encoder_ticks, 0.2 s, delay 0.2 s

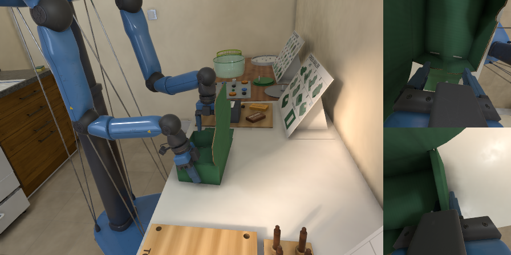R joints -5 -7 102 0 -76 1, 457 -182 823, 32 2 -95, 7 -100 0, 14. L joints -22 7 101 3 -107 -64, 441 58 892, 0 -6 -100, -100 -6 0, 81. Torso joints 743. Base. Camera 753 -874 1426, -35 81 -47, 94 33 -11
1989,1965,3212,2045,1178,2063,14,1801,2124,3199,2085,834,1320,81,743,0,0,2048

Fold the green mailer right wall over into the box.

1990,1965,3182,2045,1212,2059,4,1792,2127,3182,2080,846,1325,82,741,0,0,2048
